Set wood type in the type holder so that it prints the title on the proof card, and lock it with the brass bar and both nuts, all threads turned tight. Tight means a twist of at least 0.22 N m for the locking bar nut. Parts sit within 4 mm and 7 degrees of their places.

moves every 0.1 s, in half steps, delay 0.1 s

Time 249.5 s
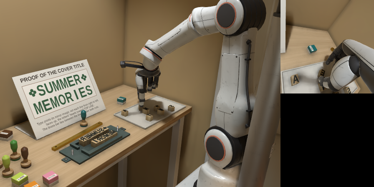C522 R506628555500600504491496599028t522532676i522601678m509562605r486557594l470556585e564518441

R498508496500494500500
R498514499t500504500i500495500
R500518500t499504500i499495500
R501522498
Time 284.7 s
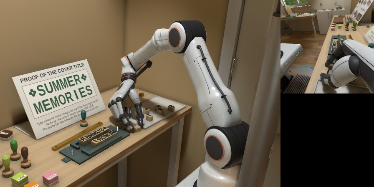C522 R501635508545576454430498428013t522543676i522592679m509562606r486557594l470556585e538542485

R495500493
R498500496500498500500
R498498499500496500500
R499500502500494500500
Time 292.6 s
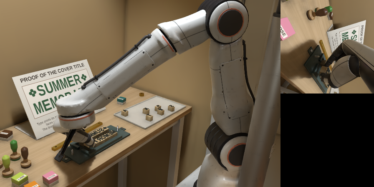C522 R460629463540572556418500558010t523544676i522588678m509562595r486559585l469557577e547521428

R501514498t500504499i501495499
R500508500504500498500t500503499i501496499
R503504499r500500499
R503504499501500498500t500502499i500497499
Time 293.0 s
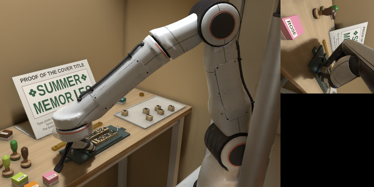C522 R460632463541569559418500558010t522544676i522588678m510562595r486559586l470557577e544522427

R504502500501500498500t501501500i500499500r500500499
Rt501499500i500501500r500500501l499500500
Rt501498500i500501500l499500500
Rt501497501i499502500l501500500
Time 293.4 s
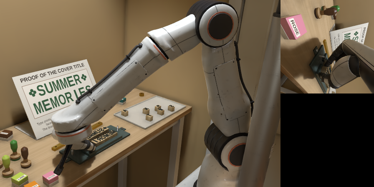C522 R460632463542568560418500558010t521544676i522589678m510562596r486559585l469557577e543522426

Rt501496501i499502500l501500500
R502500501i500502500
Rt500499500i500503500m500500503r500499502l500500502
hold
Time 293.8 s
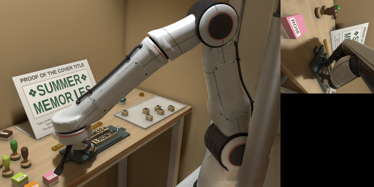C522 R460632463542568560418500558015t522540677i522591678m510562596r486559586l469557578e543522426

hold
Rr500500501
hold
Rl501499500
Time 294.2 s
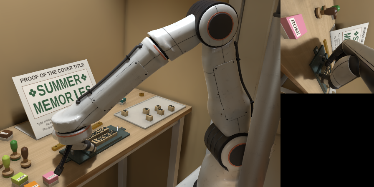C522 R460632463542568560418500558016t522540677i522593678m510562598r486558588l469557579e543522426

hold
hold
R502486501
R502474501
R502462501m500500501l500500501
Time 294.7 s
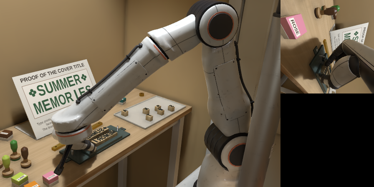C522 R460631463542568560418500558016t522540677i522593678m510562599r486558588l470556580e543522427

R504460505m499500503r500500503l500500502
R517474519496502502500m499499504
R534488538493502505500t499497500i499502500m499500503r500500503l501500502
R554494563490502510500t499492500i499508500m500500503r500500503l501500503
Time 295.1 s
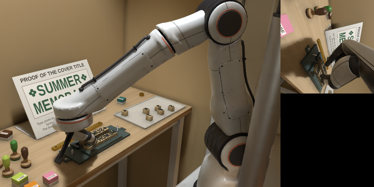C522 R462624465542570558419500558016t522540677i522593678m509561602r486558591l469556582e552519429

R569494581485504514500m500501503r500499502
R577494590482506515500i500505500r500499502
R580494594482504515500
R577494590485504514500m500500501
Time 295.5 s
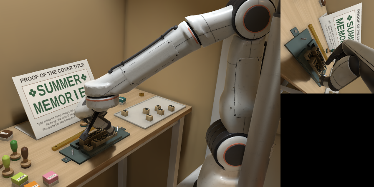C522 R477624482536580548421500561028t521533677i521601678m509562605r486557594l470556584e575518432

R577494588487504515500
R571496582488504514500
R567496577489504515500
R562496572490504513500
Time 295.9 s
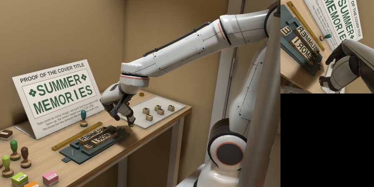C522 R493624500529589536422499563028t521532677i522601678m509562605r486557594l470556584e590521423

R558494568491504511500
R556496567491504511500
R556496564492502509500
R548496557493502508500
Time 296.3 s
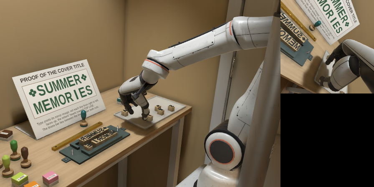C522 R505624514521594527424498565028t521532677i522601678m509562605r486557594l470556584e588522413

R545496554493502508500
R543498550493504508500
R545496551493504508500
R545498551493502508500
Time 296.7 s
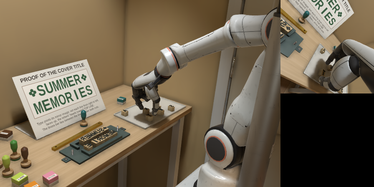C522 R515624525515597520426498567028t521532677i522601678m509562605r486557594l470556584e581521412

R550498558493502508500
R551500559492502509500
R560498569491504511500
R573498583489504512500
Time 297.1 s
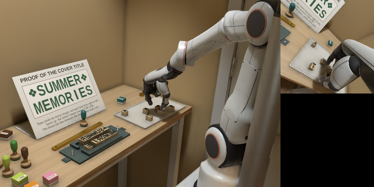C522 R525624537508599513427497568028t521532677i522601678m509562605r486557594l470556584e572519421

R573504586488504514500
R562512572489504512500
R546516552493502508500
R525518528498502503500
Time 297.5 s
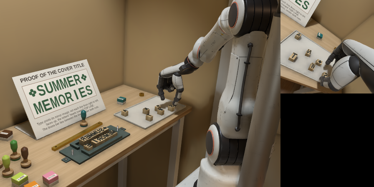C522 R539626553498600503429496570028t521532677i522601678m509562605r486557594l470556584e569518440

R510514510
R502506501
R499500497501500498500
hold
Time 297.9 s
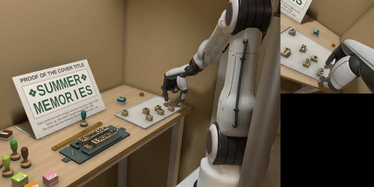C522 R542628556497600503429496571028t521532677i522601678m509562605r486557594l470556584e569518442

hold
hold
hold
R499500497
hold
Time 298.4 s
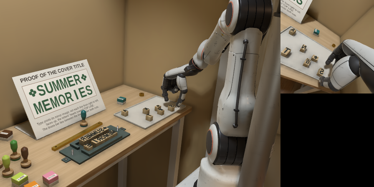C522 R541628555497600503429496571028t521532677i522601678m509562605r486557594l470556584e569518442

hold
hold
R498502499498500499500t501505500i500494500
R498506499496500495500
R498512499496500495500t500505500i499494500
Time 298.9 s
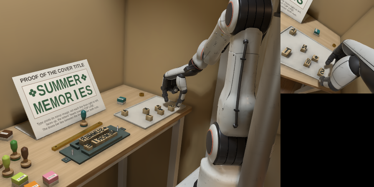C522 R541629555498600502429497571025t521534677i522599678m509562605r486557594l470556584e569518442

R498516499497500498500t500499500i500498499
R498518499t500503499i500494498m500500499r500500499l500500499
R500518500t500501500i500498500m499500500r499500500l500500501
R501514498i500499500m499500500l500499500
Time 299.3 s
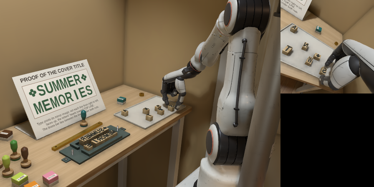C522 R541633555500600499429500571018t522538676i522592677m509562605r486557594l470556584e569519445

R501508498t500504499i500497499m500500498r500501498l500500498
Rt501509498i501491498m501500495r500500496l501501496
R498500499t499500500i500501500m500500501r500500501l501500501
Rt500501500i500500501m500500501r500500501l501500501
